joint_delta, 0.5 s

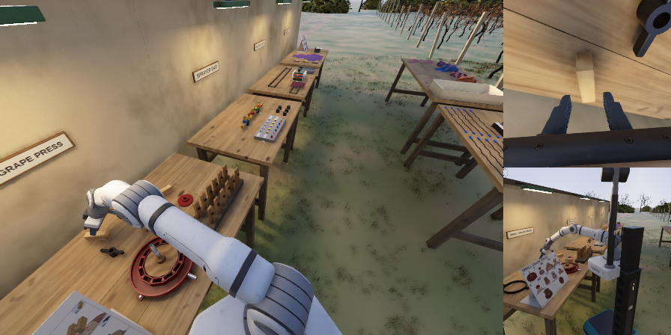R joints -31 74 49 31 36 122, 728 475 88, 20 47 -86, -92 39 0, 43. Torso joints 605. Base. Camera -4 108 844, 64 -38 -67, -50 -86 0

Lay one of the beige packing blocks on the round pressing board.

R500551466513485484500 B500500500
